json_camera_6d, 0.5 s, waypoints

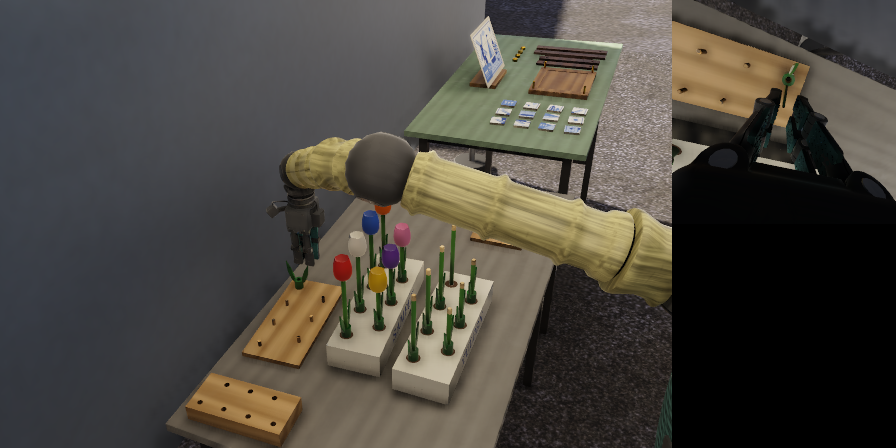R -71 74 1636, 5 85 53, 36 -51 78, 19. Base. Camera 1043, -5 -85 -53
{"arm": {"position": [-0.071, 0.074, 1.636], "rotation": [-0.933, -0.146, 0.329, 0.356, -0.510, 0.783], "gripper": 0.019}, "base": [0.000, 0.000, 0.000]}

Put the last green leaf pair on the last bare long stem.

{"arm": {"position": [-0.062, 0.098, 1.648], "rotation": [-0.933, -0.146, 0.329, 0.356, -0.510, 0.783], "gripper": 0.019}, "base": [0.000, 0.000, 0.000]}
